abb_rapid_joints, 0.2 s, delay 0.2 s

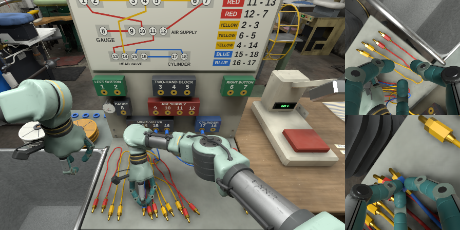R joints 68 -14 -98 46 144 -118 91, 370 105 900, -58 -10 -81, 79 14 -59, 6, tips 0 -9 144, 11 5 146, -11 2 145. L joints 85 57 -79 127 133 -129 5, 403 290 1098, 5 12 -99, 34 93 13, 27, tips 0 21 147, 19 -11 147, -19 -11 147. Torso joints 487. Base. Head 0 40. Camera 112 4 1532, 76 0 -65, 0 -100 0
T_ROB_R: MoveAbsJ [68.0,-14.3,-98.2,46.0,144.3,-118.2,90.9], vmax, fine, tool0;
T_ROB_R: g_MoveTo 5.7;
T_ROB_R: Set_thumb [0.0,-8.6,144.4];
T_ROB_R: Set_index [11.3,5.0,145.6];
T_ROB_R: Set_middle [-11.3,2.4,145.0];
T_ROB_L: MoveAbsJ [84.9,57.0,-78.7,127.2,132.9,-129.0,5.3], vmax, fine, tool0;
T_ROB_L: g_MoveTo 27.2;
T_ROB_L: Set_thumb [0.0,21.5,146.9];
T_ROB_L: Set_index [18.8,-11.0,147.1];
T_ROB_L: Set_middle [-18.7,-10.8,146.9];
Set_torso [486.9];
Set_base [0.0,0.0,0.0];
Set_head [0.1,40.3];

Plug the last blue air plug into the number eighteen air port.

T_ROB_R: MoveAbsJ [70.0,-13.1,-98.0,49.8,146.1,-118.5,93.6], vmax, fine, tool0;
T_ROB_R: g_MoveTo 0.0;
T_ROB_R: Set_thumb [0.0,-5.6,143.0];
T_ROB_R: Set_index [3.8,1.7,141.4];
T_ROB_R: Set_middle [-3.9,2.5,141.9];
T_ROB_L: MoveAbsJ [85.0,57.0,-78.7,127.3,132.9,-129.0,5.4], vmax, fine, tool0;
T_ROB_L: Set_thumb [0.0,22.1,146.7];
T_ROB_L: Set_index [19.5,-11.3,147.0];
T_ROB_L: Set_middle [-19.2,-11.1,146.7];
Set_base [0.1,0.0,0.0];
